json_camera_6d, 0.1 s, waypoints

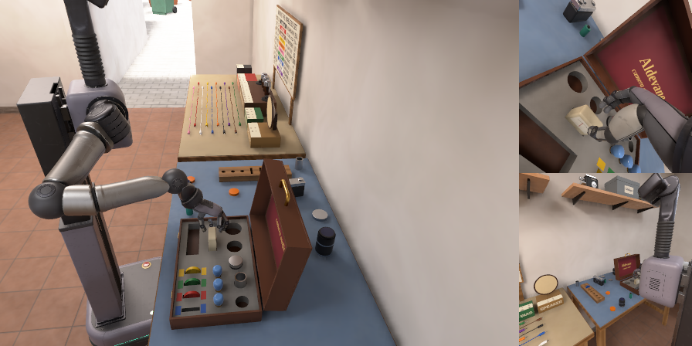R -144 169 1001, -3 88 47, 99 -3 13, 35, tips 13 15 105, 20 63 105, 6 64 105, -9 34 55. Base. Camera 803, 4 -83 -56
{"arm": {"position": [-0.144, 0.169, 1.001], "rotation": [-0.125, -0.468, 0.875, 0.992, -0.028, 0.127], "gripper": 0.035, "thumb": [0.013, 0.015, 0.105], "index": [0.020, 0.063, 0.105], "middle": [0.006, 0.064, 0.105], "ring": [-0.009, 0.034, 0.055]}, "base": [0.000, 0.000, 0.000]}

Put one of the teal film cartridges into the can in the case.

{"arm": {"position": [-0.134, 0.147, 1.007], "rotation": [-0.125, -0.467, 0.875, 0.991, -0.027, 0.127], "gripper": 0.039, "thumb": [0.013, 0.013, 0.105], "index": [0.020, 0.065, 0.105], "middle": [0.006, 0.066, 0.105], "ring": [-0.008, 0.034, 0.055]}, "base": [0.000, 0.000, 0.001]}
